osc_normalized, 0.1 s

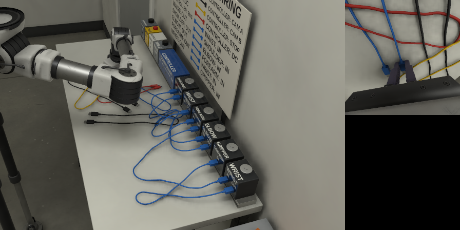R 589 208 814, -9 17 -98, -87 -50 0, 15. Base. Camera 364 -1055 1696, 28 72 -64, 95 -31 6

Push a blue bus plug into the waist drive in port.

[0.004, -0.009, 0.047, 0.000, 0.000, 0.000, 1.00, 0.000, 0.000, 0.000]
